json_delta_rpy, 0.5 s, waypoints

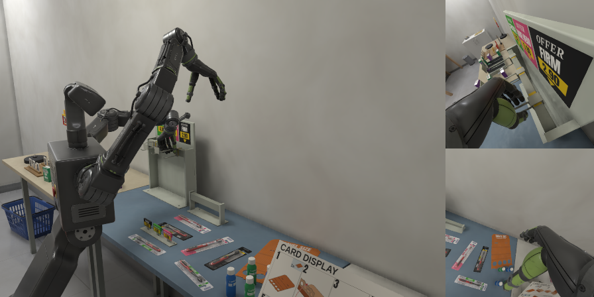R 440 -118 651, 0 0 -100, 100 0 0, 96, tips 15 -12 123, 21 106 124, 4 106 125, -13 107 122, -28 104 102. L 547 534 294, 24 4 -97, 25 -97 2, 20, tips 14 -29 124, 21 -64 126, 4 -63 125, -13 -59 122, -29 -64 109. Base. Camera -167 -1473 863, 43 86 -26, 89 -45 -1

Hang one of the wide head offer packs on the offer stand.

{"right": {"position": {"x": -0.1, "y": -0.1, "z": 0.1}, "rotation": {"roll": 0.1, "pitch": 0.0, "yaw": 0.0}}, "left": {"position": {"x": 0.5, "y": 0.6, "z": 5.4}, "grip": 0.22, "thumb": {"thumb_x": 0.1, "thumb_y": 0.8, "thumb_z": 0.1}, "index": {"index_x": 0.0, "index_y": -0.4, "index_z": -0.8}, "middle": {"middle_x": 0.0, "middle_y": -1.2, "middle_z": 1.0}, "ring": {"ring_x": 0.0, "ring_y": -5.3, "ring_z": 0.0}, "little": {"little_x": 0.5, "little_y": -2.6, "little_z": 0.0}}, "base": {"forward": 0.0, "left": -0.2, "turn_left": 0.0}}
